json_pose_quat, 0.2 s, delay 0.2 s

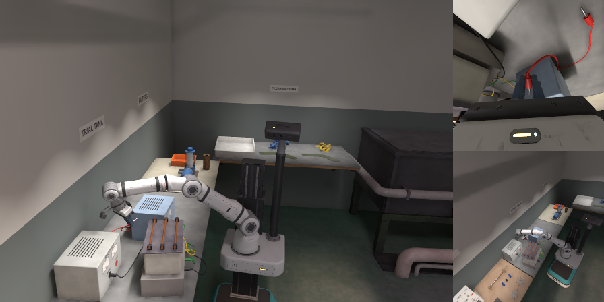R 302 -560 168, -38 21 -90, -48 -88 0, 13. Base. Camera 1695 119 1048, -94 -14 -31, -16 99 4
{"arm": {"position": [0.302, -0.560, 0.168], "rotation": [0.054, -0.945, 0.240, 0.214], "gripper": 0.013}, "base": [0.000, 0.000, 0.000]}

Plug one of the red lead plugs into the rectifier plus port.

{"arm": {"position": [0.332, -0.540, 0.191], "rotation": [-0.017, -0.965, -0.065, 0.252], "gripper": 0.000}}
